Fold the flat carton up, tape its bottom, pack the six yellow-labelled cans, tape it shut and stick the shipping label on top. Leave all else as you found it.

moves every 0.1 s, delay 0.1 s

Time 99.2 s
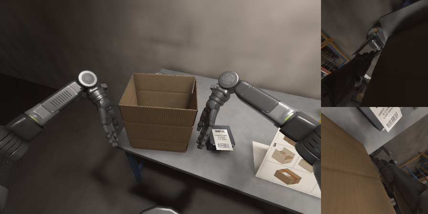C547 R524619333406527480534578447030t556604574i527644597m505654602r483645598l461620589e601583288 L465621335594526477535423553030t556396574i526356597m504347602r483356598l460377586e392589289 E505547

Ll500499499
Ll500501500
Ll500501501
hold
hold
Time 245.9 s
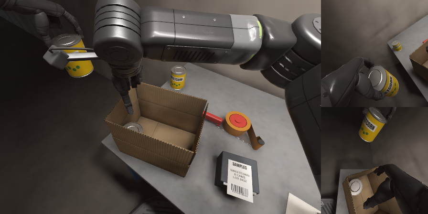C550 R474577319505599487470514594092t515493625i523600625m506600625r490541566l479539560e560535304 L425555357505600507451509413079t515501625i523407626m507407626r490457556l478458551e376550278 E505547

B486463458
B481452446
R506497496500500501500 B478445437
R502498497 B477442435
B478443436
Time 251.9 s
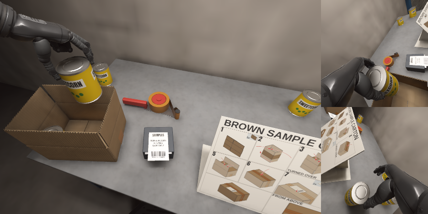C550 R665599282495600508446491583092t515493625i523600625m506600625r490541566l479539560e633551204 L438560332506600506428509431079t515500625i524407625m506407626r490457556l478458551e368552267 E505547

hold
hold
R501508500t500496499i500503500m500504500 L503519503
R502517500t500494498i500505499m500506500 L506540506
R502522500i500505499 L507555507
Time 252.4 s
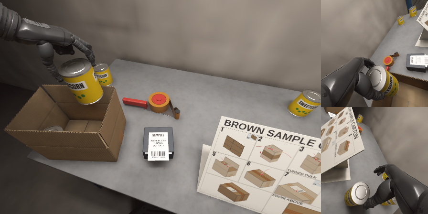C550 R666602282495600507446491583096t515491624i524604625m506604625r490541566l479539560e633551205 L439568333506600506428508431079t515500625i524407625m506407626r490457556l478458551e367554266 E505547

R502520500 L506553507
R501518500 L505551505
R501516500 L503547504
R500515500 L501543502e498504494
R500513500 L499541501
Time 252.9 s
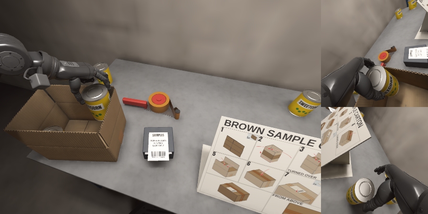C550 R667611282495600508446491583096t515488623i524606624m506606625r490541566l479539560e634552206 L441593335506600506428508431079t515500625i524407625m506407626r490457556l478458551e366559263 E505547

R499512500 L499540500
R499511500 L499540500
R499512500 L499541500
R500512500 L499539500
R500513500 L499532500
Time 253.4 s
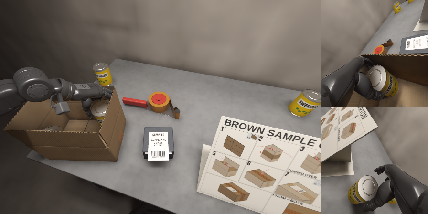C550 R667618282495600508446491583096t515488623i524606624m506606625r490541566l479539560e634552208 L441613335506600506428509431079t515500625i524407625m507407626r490457556l478458551e366562261 E505547

R500514501 L500523500
R499514501 L500516501
R499513500 L499513501t502468499
R500508500 L499508501
hold
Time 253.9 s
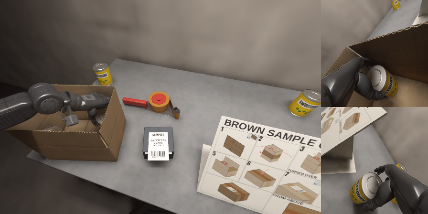C550 R667624282495600507446491583096t515488623i524606624m506606625r490541566l479539560e634553209 L441622335506600507428509432079t515500625i524407625m507407626r490457556l478458551e366565262 E505547

hold
hold
hold
hold
L499498501500500500500
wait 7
Rt500509502i500497501m500497500 L499500500t502477500i498512500m500509499
Rt500515502i500491501m500491500 Lt500494501i500503500m500503500
Rt500515501i500489501m500488500 Lt500501500i500499500m500499500
Rt500505500i500488500m500488500 Lt500501500i500499500m500499500
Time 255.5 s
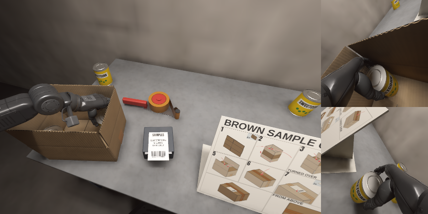C550 R667624282495600508446491583087t515498625i523599626m506600625r490541566l479539560e634553210 L441623335506600507428509432081t515502625i524406625m507406626r490457556l478458551e366565262 E505547

Ri500501500m500501500 Lt500501500i500498500m500498500
Rt501513501i500496501m500497500r500500498l500500498 Lt500502500i500498500m500497500
R499499500t501527500i499492502m500493500r500500497 Lt500503500i500496500m500496500
Rt502532499i499485502m500486499l501500497 Li500496500m500496500
Ri499484502r500500497l501501497 Lt500501500i500496500m500496500
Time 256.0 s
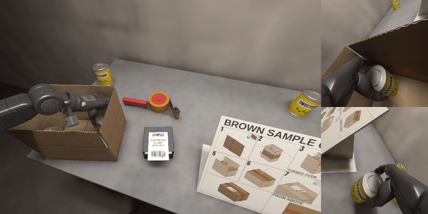C550 R667624282495600507446491583080t514502625i524597626m506596625r490541564l479539558e634553210 L441623335506600507428509432087t515505624i524403625m507403626r490457556l478458551e366565262 E505547

Rt502532498i499482501m500484499r500500497
Rl501500498 Lt500499500i501496499
Rt503533497r500500497l500500498
R499497501i499485501m500486499l500500498 L500497501
R499488501 L501488501m499498499
R499477501r500501497l500501498 L501475501m499498499
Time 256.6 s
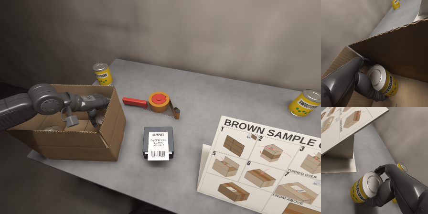C550 R667624282495600507445492583078t515502625i524595626m506594625r490540559l479540554e634553209 L441621335506600506428509431088t515505625i523402626m507401626r490457556l478458551e366564261 E505547

R500464501 L499460500
R499456500 L497448499
R499452500 L496441497i502496499
R499451500t501532497i499484501r500501499l500501499 L496440497499500500500i501497500
R499446501 L496444497i501498500m500501500
